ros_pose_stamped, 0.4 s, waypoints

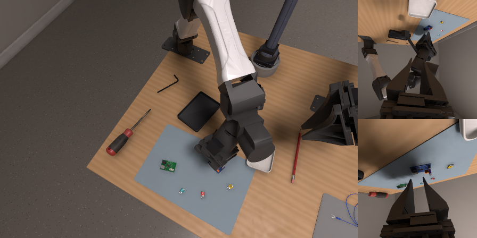R 412 17 35, 58 -18 -80, 30 95 0, 26. L 291 174 185, 32 -76 -57, 95 26 19, 26. Camera 569 61 625, -33 -30 -89, -54 84 -9
right_pose: {position: {x: 0.4117, y: 0.0174, z: 0.0350}, orientation: {x: 0.144, y: 0.937, z: -0.047, w: 0.316}}
right_gripper: {position: 0.0262}
left_pose: {position: {x: 0.2914, y: 0.1738, z: 0.1848}, orientation: {x: 0.571, y: 0.677, z: -0.209, w: 0.415}}
left_gripper: {position: 0.0261}

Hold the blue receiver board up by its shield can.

right_pose: {position: {x: 0.4121, y: 0.0181, z: 0.0260}, orientation: {x: 0.142, y: 0.937, z: -0.044, w: 0.316}}
left_pose: {position: {x: 0.2913, y: 0.1737, z: 0.1849}, orientation: {x: 0.571, y: 0.677, z: -0.209, w: 0.415}}
